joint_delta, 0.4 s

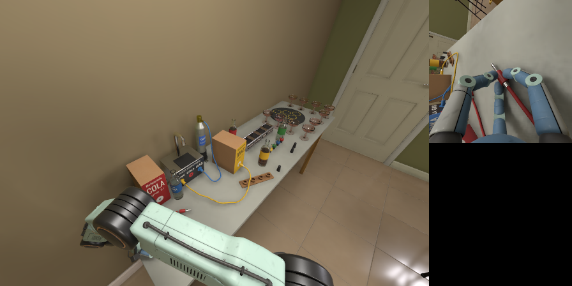R joints -32 70 69 -25 89 -14, 395 148 15, -41 -71 -57, 29 49 -82, 14, tips 0 -14 147, 15 4 146, -14 5 146. Torso joints 306. Base. Head -38 38. Camera 37 157 772, 62 -49 -62, -62 -79 0

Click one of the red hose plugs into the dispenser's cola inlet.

R501506497500498500486t500508496i490499496m510498495 B500500500
